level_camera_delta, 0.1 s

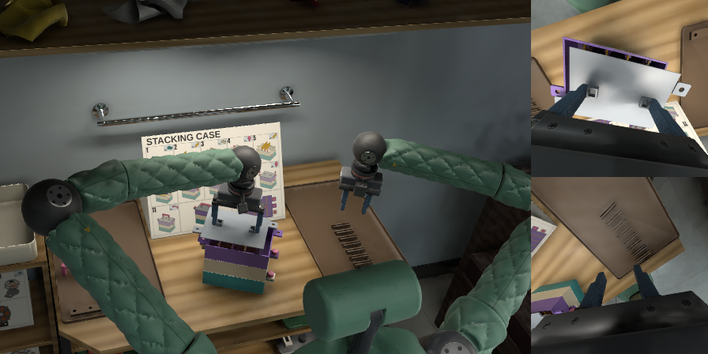R 391 1256 1419, 0 100 0, 99 0 -14, 49. L 67 1272 1331, 0 100 0, -99 0 15, 106. Camera 1455, 7 64 77, 99 -11 0

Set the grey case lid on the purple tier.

L504501497500500500490
